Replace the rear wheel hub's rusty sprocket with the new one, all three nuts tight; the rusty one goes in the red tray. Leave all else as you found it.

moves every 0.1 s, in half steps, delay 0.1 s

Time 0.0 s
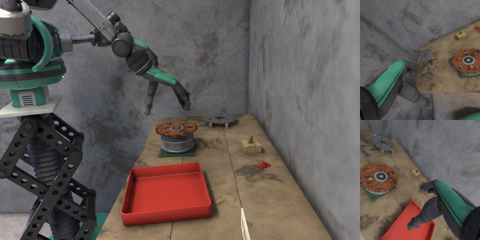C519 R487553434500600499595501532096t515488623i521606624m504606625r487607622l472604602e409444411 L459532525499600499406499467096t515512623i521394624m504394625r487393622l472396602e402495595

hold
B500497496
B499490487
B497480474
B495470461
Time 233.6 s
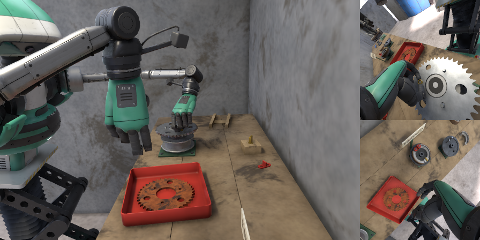C519 R479549373493576564506565424039t516519624i524574625m506573625r490540566l478539560e412527321 L497587471500600501529499596007t517470607i519439609m507455563r490458556l478459551e433537533

L498498502498380498500i499497499m500502507r500501506l500502505e437474588
L498496500498390498500t500499500m500500506r500501504
L498498498498402498500m500500505r500500503l500500502
L498500500498408498500r500500502l501500502
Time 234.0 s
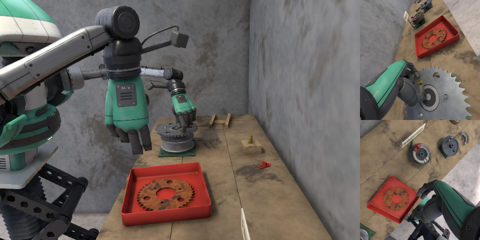C519 R479549373494576564507565424039t516519624i524574625m506573625r490540566l478539560e412527321 L497587471500600501452499588010t517471606i518435608m507457571r490460562l478461556e423531547

L498500500498412498500r500500502
L498498500498412500500r500500502
L498498500500406500500m500500501r500500502l500500502
L500498500500398500500r500500502
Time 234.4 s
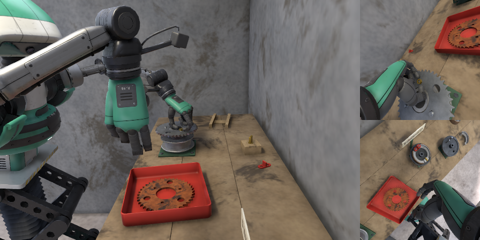C519 R479549373493576564507564424039t516519624i524574625m506573625r490540566l478539560e412527321 L496587471500600500414500551010t517471606i518435608m507457573r490460564l479461557e421527548

L500498500500392500500
L500498500500384500500l500500501
L498498500502378500500e557490416
L498500498502376500500
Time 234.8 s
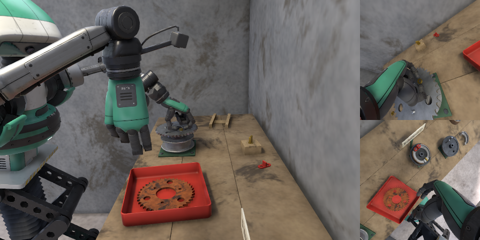C519 R479549373493576564507564424039t516519624i524574625m506573625r490540566l478539560e412526321 L496587471500600499405499470010t517471606i518435608m507457574r490460566l478461559e431524535

L498498498502376500500
L496502499500376502500e545504396
L496500499500376502500e533476390
L498498498500376502500e525478392
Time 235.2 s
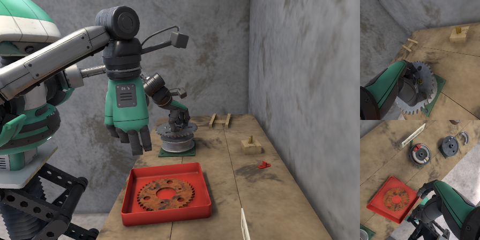C519 R479549373493577564506564424039t516519624i524574625m506573625r490540566l478539560e412526321 L496587471501600499461499408010t517471606i518435608m507457574r490460566l478461560e439524515

L497496497500384502500e517488402
L498500498500404502500e510500424
L500496498500432500500
L500498500500466500500
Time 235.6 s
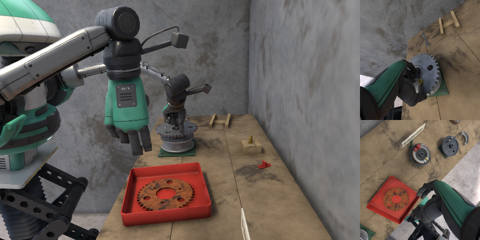C519 R479549373494576564507564424039t516519624i524574625m506573625r490540566l478539560e412526321 L495587471500600500533500406010t517471606i518435608m507457574r490460566l478461560e442523500

L498500500
hold
hold
L500500500500512500500t500498500i500502500
